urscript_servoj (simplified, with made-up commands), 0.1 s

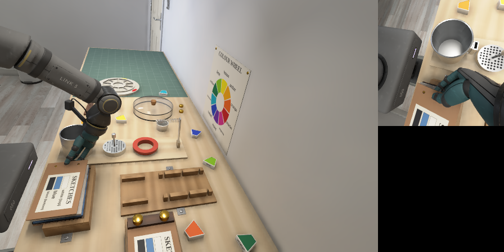R joints 12 20 24 112 -10 76 -42, 317 20 872, -61 -60 -53, 10 60 -79, 1, tips 15 32 104, 17 48 106, 3 43 105. Torso joints 468. Base. Camera 469 -517 1350, 28 79 -54, 96 -26 13
servoj([0.2157, 0.3555, 0.4272, 1.9461, -0.1673, 1.3345, -0.7316])
rq_move(253)
set_thumb([0.015, 0.032, 0.104])
set_index([0.017, 0.048, 0.106])
set_middle([0.003, 0.043, 0.105])
set_torso([0.468])
set_base([0.000, 0.000, 0.0000])

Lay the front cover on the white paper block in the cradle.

servoj([0.2297, 0.2291, 0.4277, 2.0537, -0.1550, 1.2054, -0.6930])
rq_move(228)
set_thumb([0.014, 0.027, 0.104])
set_index([0.017, 0.053, 0.105])
set_middle([0.002, 0.050, 0.105])
set_base([0.000, 0.000, 0.0001])
